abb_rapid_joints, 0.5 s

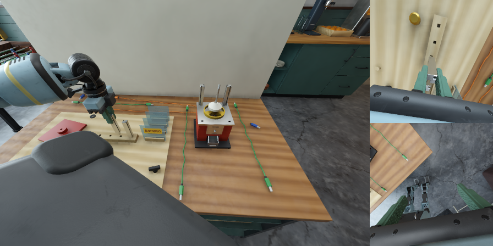R joints 147 54 -86 106 -57 115 -120, 378 -280 406, -1 1 -100, 0 -100 -1, 110. L joints 116 97 -93 117 -90 92 -42, 335 512 141, 0 0 -100, 87 48 0, 18. Torso joints 452. Base. Head 32 45. Camera 155 43 519, 60 37 -71, 53 -85 0
T_ROB_R: MoveAbsJ [147.4,54.4,-85.9,106.5,-57.1,114.7,-119.8], vmax, fine, tool0;
T_ROB_R: g_MoveTo 110.0;
T_ROB_L: MoveAbsJ [116.4,97.4,-93.1,116.9,-89.7,92.3,-41.5], vmax, fine, tool0;
T_ROB_L: g_MoveTo 17.7;
Set_torso [452.3];
Set_base [0.0,0.0,0.0];
Set_head [32.1,45.2];

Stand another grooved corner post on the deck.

T_ROB_R: MoveAbsJ [147.4,54.4,-85.9,106.5,-57.1,114.7,-119.9], vmax, fine, tool0;
T_ROB_L: MoveAbsJ [125.2,88.1,-79.5,112.2,-79.8,112.7,-29.2], vmax, fine, tool0;
T_ROB_L: g_MoveTo 0.0;
Set_base [0.1,0.0,0.0];
